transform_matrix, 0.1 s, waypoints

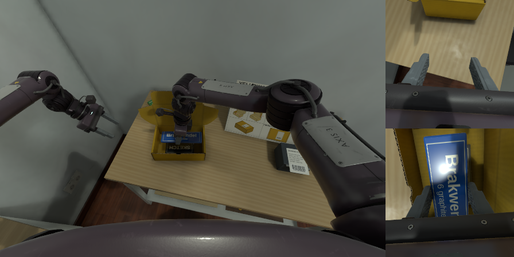R 521 68 107, 0 17 -99, 100 -1 -1, 55. L 527 347 156, 0 -57 -82, -100 1 0, 64. Base. Head 0 54. Camera 130 4 719, 58 0 -82, 0 -100 0
right matrix: 0.009 1.000 -0.004 0.521 0.985 -0.009 0.170 0.068 0.169 -0.005 -0.986 0.107; gripper: 0.055
left matrix: -0.009 -1.000 -0.002 0.527 -0.819 0.008 -0.573 0.347 0.573 -0.004 -0.819 0.156; gripper: 0.064
base: 0.000 0.000 0.000
head: 0.001 0.949

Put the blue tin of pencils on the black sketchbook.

right matrix: -0.001 1.000 0.002 0.529 0.984 0.000 0.177 0.082 0.177 0.002 -0.984 0.031; gripper: 0.044
left matrix: -0.005 -1.000 0.000 0.527 -0.821 0.005 -0.571 0.347 0.571 -0.003 -0.821 0.157
head: 0.016 0.952
